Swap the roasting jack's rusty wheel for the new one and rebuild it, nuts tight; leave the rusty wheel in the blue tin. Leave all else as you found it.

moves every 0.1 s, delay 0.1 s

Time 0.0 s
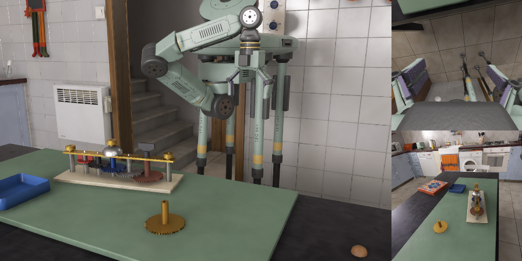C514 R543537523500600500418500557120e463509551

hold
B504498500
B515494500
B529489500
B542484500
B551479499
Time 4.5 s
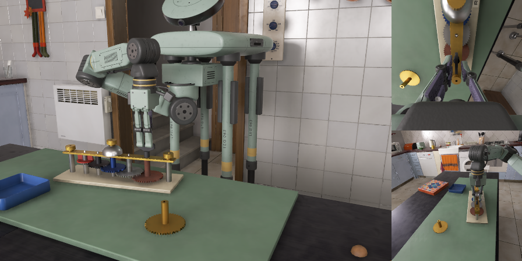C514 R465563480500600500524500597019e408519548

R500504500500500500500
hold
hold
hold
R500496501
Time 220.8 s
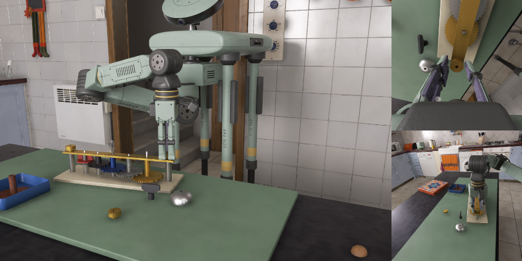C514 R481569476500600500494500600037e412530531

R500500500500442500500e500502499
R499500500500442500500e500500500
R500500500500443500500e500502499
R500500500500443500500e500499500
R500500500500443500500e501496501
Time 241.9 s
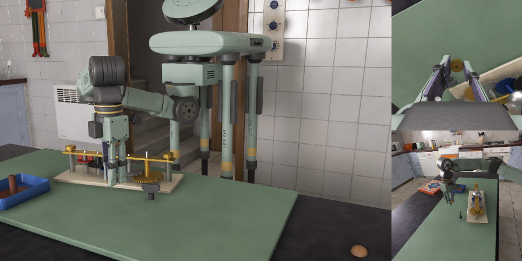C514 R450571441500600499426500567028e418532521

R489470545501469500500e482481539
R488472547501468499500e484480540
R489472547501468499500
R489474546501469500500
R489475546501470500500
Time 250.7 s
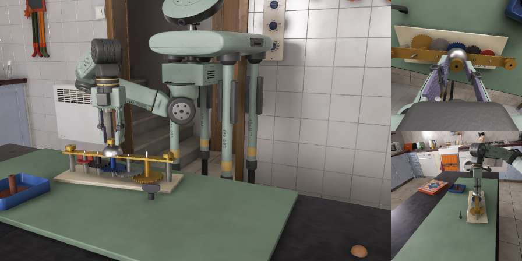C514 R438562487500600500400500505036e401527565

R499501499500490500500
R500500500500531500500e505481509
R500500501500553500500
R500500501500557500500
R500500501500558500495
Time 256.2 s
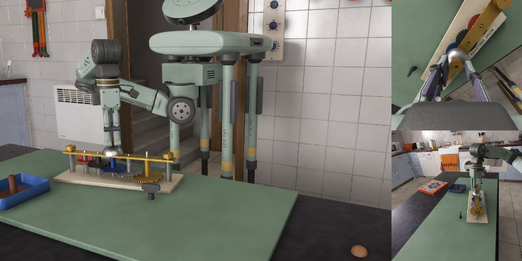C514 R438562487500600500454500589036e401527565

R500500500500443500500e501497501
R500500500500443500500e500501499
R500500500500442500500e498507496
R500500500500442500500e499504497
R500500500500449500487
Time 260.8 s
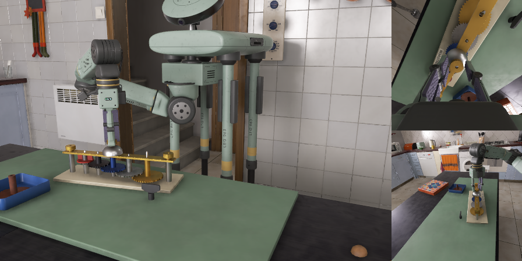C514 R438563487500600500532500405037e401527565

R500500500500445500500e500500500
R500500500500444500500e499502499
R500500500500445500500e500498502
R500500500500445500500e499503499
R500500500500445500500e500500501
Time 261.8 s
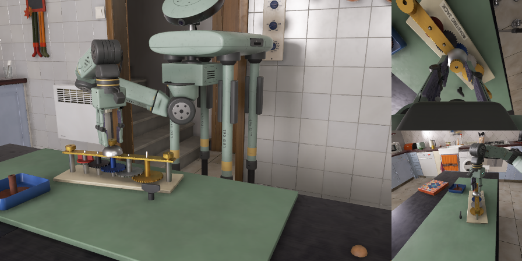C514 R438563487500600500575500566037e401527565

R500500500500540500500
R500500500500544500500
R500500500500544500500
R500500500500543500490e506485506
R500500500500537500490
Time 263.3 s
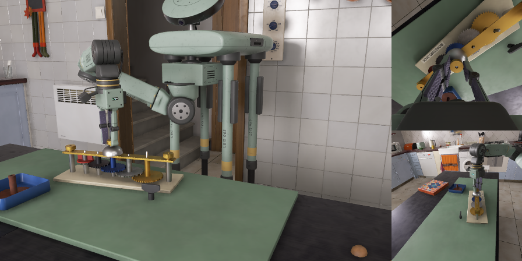C514 R438563487500600500557500418028e403519568

R500500500500498500500
hold
hold
hold
hold
R500500500500498500514
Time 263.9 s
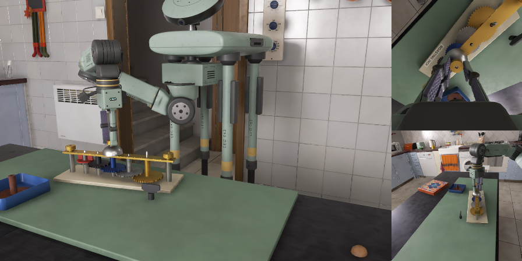C514 R438563487500600500549500413028e404519568

hold
hold
hold
hold
hold
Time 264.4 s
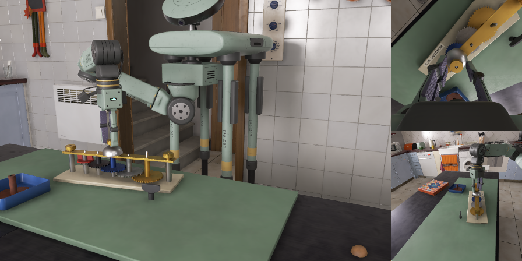C514 R438563487500600500550500414042e404519568

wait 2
R501492499500500500478
R502485498500498500500
R506482494500490500500
R509485490500481500500
R513490486500471500500
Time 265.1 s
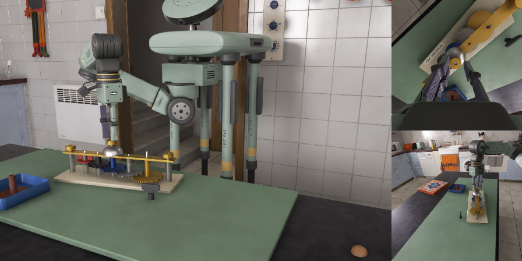C514 R440558486500600500555500417028e405517566

R515495484500464500500
R515499483500461500500
R516502483500461500500
R516504483500461500500
R515506483500461500500
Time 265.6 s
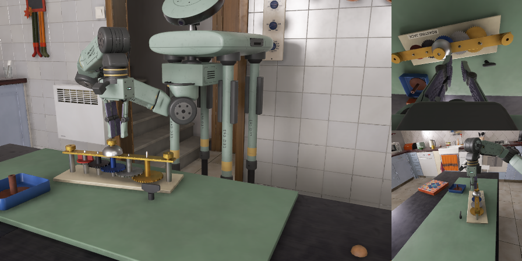C514 R447555477500600500594500466020e406522553

R515507484500461500500e506503480
R516507483499460500500e507502481
R518507481499461500500
R520511477500460500500
R525517472500461500500e514502471
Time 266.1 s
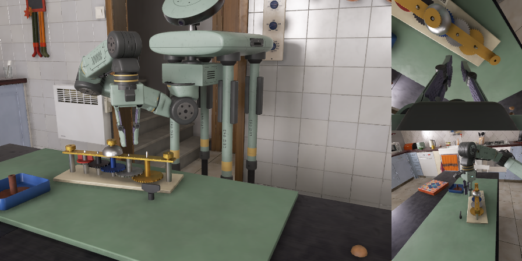C514 R456559468500600500593500537020e409526540

R530523468499460500500e517504468
R529530470499460500500e516512468
R523535474499461500500e512523471
R514529484499467500500
R506521493499474500500e501510494
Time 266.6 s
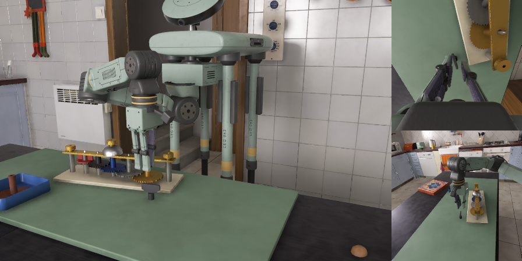C514 R470572454500600500545500589020e417532523

R501511499500485500500e499501501
R500503500e499498502
hold
hold
R500509500500501500500
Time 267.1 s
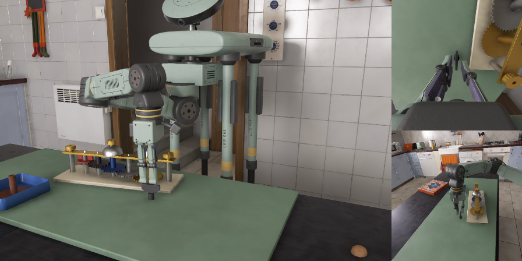C514 R472577452500600500522500597020e417534522

R500518500500502500500
R500518500
R500513501499500499480
R500508500
R500504500500500500500
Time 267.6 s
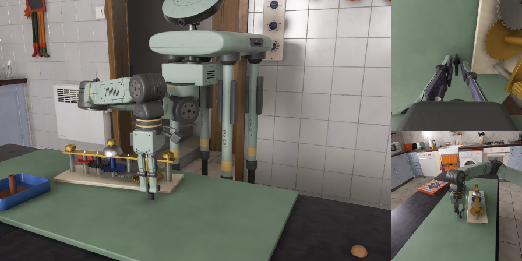C514 R472584452500600500524500597020e416537522

hold
hold
hold
hold
hold
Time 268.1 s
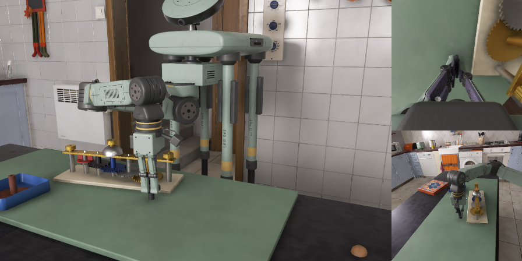C514 R472585452500600500524500597006e416538522

R500487501
R499473503
R498459511
R496453521
R493455533
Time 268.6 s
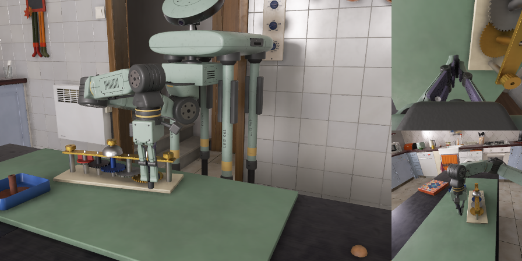C514 R471575454500600500524500597006e416533524

R491463542
R489473548
R489483547501499500500
R492497534
R496509518
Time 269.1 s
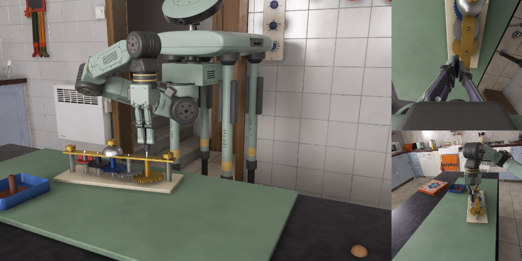C514 R466558475500600499523501597006e409525540

R499510507
hold
hold
hold
R500503499
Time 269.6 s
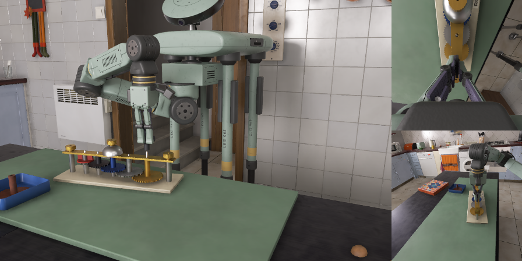C514 R465560480500600500523500597006e407527543

R499506500
R499508500
R500509500
R501510500
R500510500e499497505
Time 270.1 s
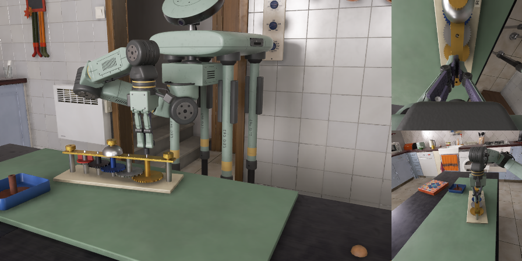C514 R465564480500600500523500597006e406528544

R500509500e500493507
R500509500e500493506
Re500497503
hold
R500505500
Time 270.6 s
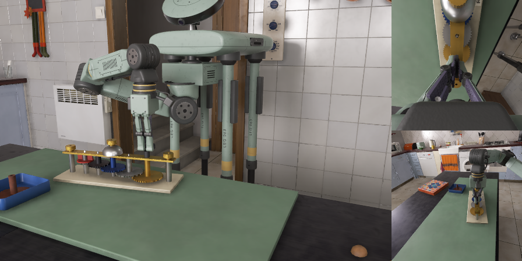C514 R465566480500600499523501597006e406525546

R500501500
R500500500
hold
hold
R500499500
R500498500
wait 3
R500499500500500500513
R500500500
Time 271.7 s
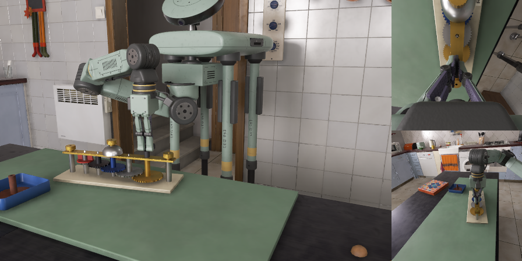C514 R465566480500600500523500597006e406525546

hold
hold
hold
hold
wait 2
R500491500500500500531
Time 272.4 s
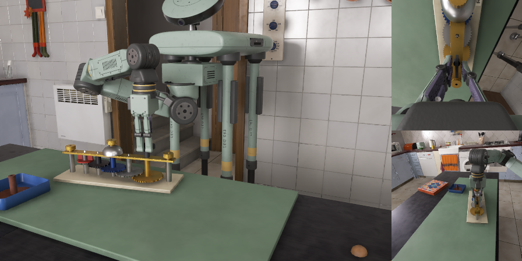C514 R465566480500600500523500597019e406525546

R500479500
R500467500
R500462500
R500468500
R500480500
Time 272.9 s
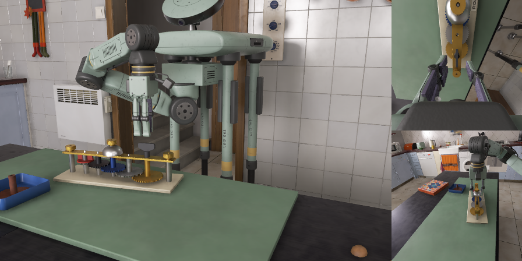C514 R465552480500600500523500597046e409520546

R500491500
R500497500
hold
hold
hold
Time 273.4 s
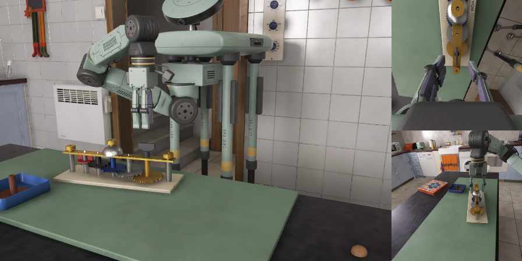C514 R465548480500600500523500597050e410517545

hold
hold
hold
hold
hold
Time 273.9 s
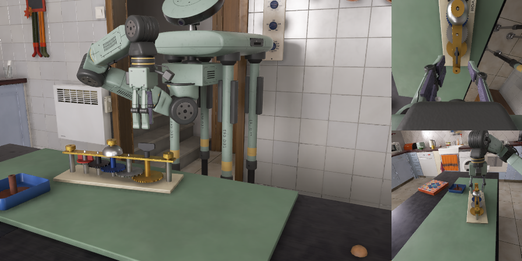C514 R465548480500600500523500597050e410517545

done
